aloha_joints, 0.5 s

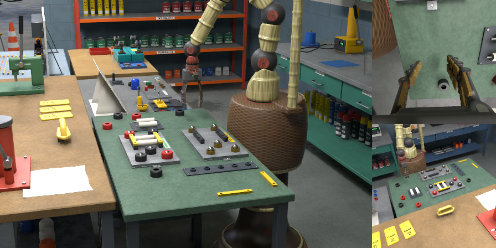R joints 29 -8 41 120 1 29 63, 341 -169 89, 0 1 -100, 100 -5 0, 68. Torso joints 248. Base. Camera 1176 2330 832, -29 -91 -31, -95 31 0
[0.510, -0.147, 0.707, 2.087, 0.021, 0.501, 1.095, 0.51, 0.248, 0.000, 0.000, 0.000]

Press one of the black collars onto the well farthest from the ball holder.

[0.706, 0.028, 0.675, 1.879, -0.005, 0.561, 0.921, 0.51, 0.248, 0.000, 0.000, 0.000]
